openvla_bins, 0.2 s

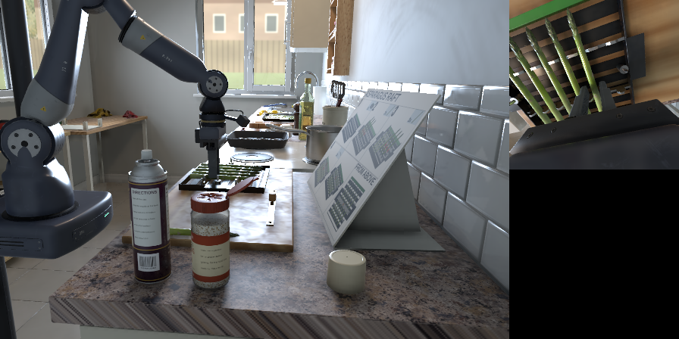R -106 6 988, -1 97 23, -10 23 -97, 22. Base. Camera 285, 1 -97 -23

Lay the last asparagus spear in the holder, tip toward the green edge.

126 116 110 128 128 128 52 128 128 128
